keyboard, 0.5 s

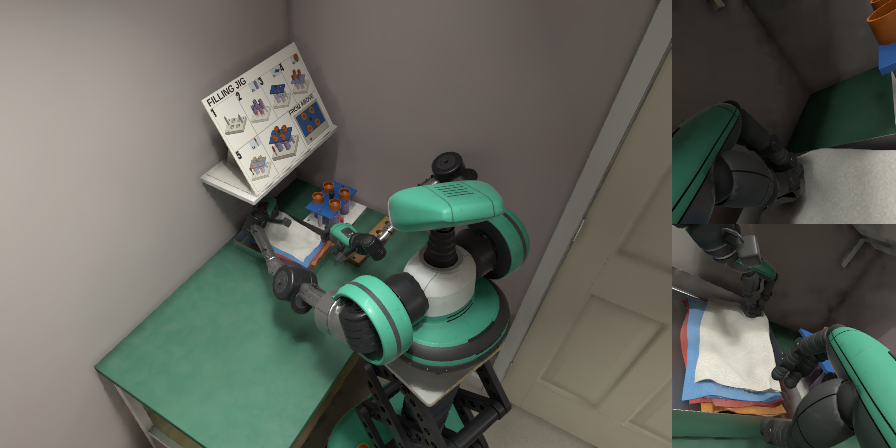R -6 1184 1108, -34 89 30, -50 -44 75, 35, tips 15 22 124, 24 71 126, 7 72 126, -10 40 66, -21 40 59. L -207 1219 1290, 10 89 45, -6 46 -89, 0, tips 15 -41 125, 23 -47 125, 7 -52 127, -10 -43 56, -22 -42 51. Base. Camera 1273, 1 70 71, 100 -1 0

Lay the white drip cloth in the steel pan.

R> x1 L> a3 f8 s6
